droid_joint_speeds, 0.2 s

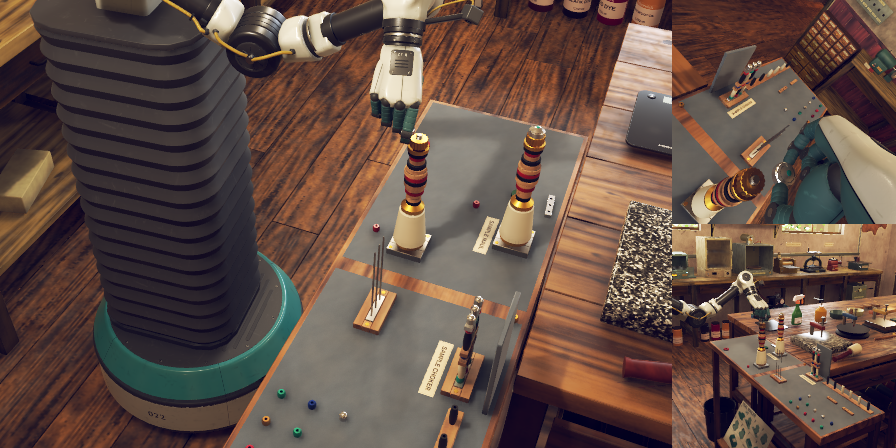R joints 50 -6 70 -44 -109 66, 578 -280 1116, 0 0 -100, 18 -98 0, 11, tips 18 29 107, 18 64 108, 6 44 63, -10 42 56, -22 42 51. Torso joints 451. Base. Camera 778 -1330 1895, -21 71 -67, 96 29 1

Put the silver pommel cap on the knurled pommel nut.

[0.00, -0.01, 0.00, -0.01, 0.00, 0.00, 1.00, 0.000, 0.000, 0.000, 0.000, 0.000, 0.000, 0.000, 0.000, 0.000, 0.002, 0.008, -0.004, 0.000, 0.000, 0.000, 0.000, 0.000, 0.000, 0.00]
